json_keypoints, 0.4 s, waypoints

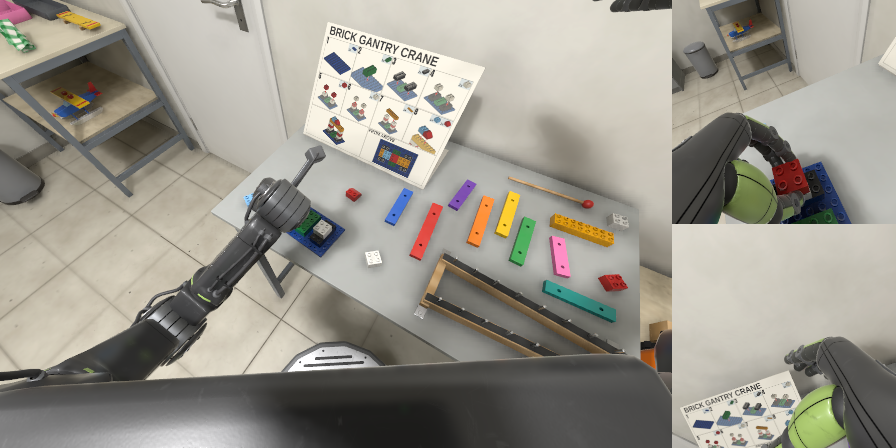R 436 -271 1278, 73 48 -49, 53 -85 -5, 96, tips 15 -12 123, 21 106 124, 4 106 125, -13 107 122, -28 104 102. L 472 86 866, 32 -25 -91, -63 -78 -1, 26, tips 15 -26 124, 24 -67 126, 7 -68 125, -10 -43 56, -22 -42 51. Base. Head -3 57. Camera 91 -5 1358, 54 -3 -84, -5 -100 0
{"right": {"points": [349.1, -328.8, 1336.1, 405.3, -221.6, 1280.4, 467.0, -319.7, 1274.7], "thumb": [14.9, -12.0, 123.1], "index": [21.1, 105.6, 124.2], "middle": [3.9, 106.3, 125.3], "ring": [-12.5, 106.7, 121.6], "little": [-28.2, 104.4, 102.2]}, "left": {"points": [434.0, 115.8, 975.8, 457.6, 67.7, 866.0, 486.7, 103.6, 866.3], "thumb": [15.2, -26.4, 124.2], "index": [24.1, -67.2, 125.6], "middle": [6.9, -68.0, 124.8], "ring": [-9.9, -43.1, 55.9], "little": [-21.9, -41.8, 50.8]}, "base": [0.0, 0.0, 0.000], "head": [-0.051, 0.999]}

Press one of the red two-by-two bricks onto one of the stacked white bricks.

{"right": {"points": [349.1, -328.8, 1336.1, 405.4, -221.7, 1280.3, 467.1, -319.7, 1274.8]}, "left": {"points": [435.8, 114.2, 973.9, 464.1, 72.1, 864.1, 483.5, 96.0, 864.2], "thumb": [18.2, -54.5, 114.2], "index": [22.1, -51.3, 120.6], "middle": [5.9, -55.0, 119.8], "ring": [-10.0, -43.4, 55.9], "little": [-21.5, -41.8, 50.7]}, "head": [-0.049, 0.999]}
